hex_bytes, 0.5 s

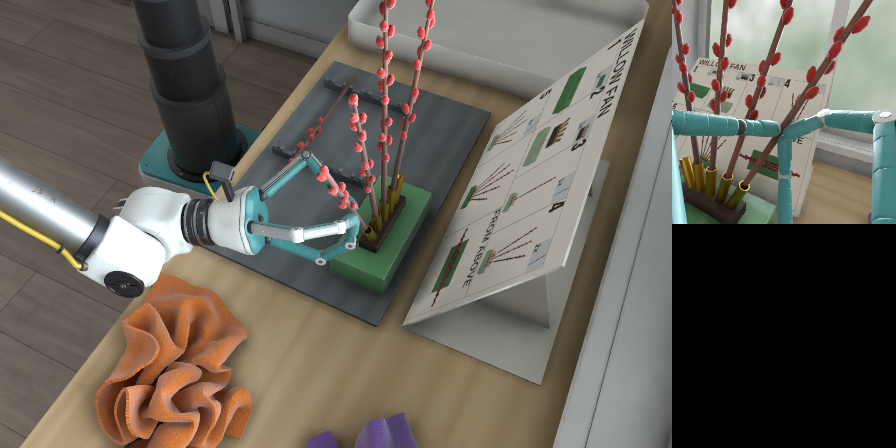R 33 604 446, 98 -16 -8, -2 36 -93, 3, tips 0 -11 166, 4 4 167, -5 4 166. Camera 788, -2 81 58, 100 2 0

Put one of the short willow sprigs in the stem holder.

73480581B800800800FFF800800800800800800800800800
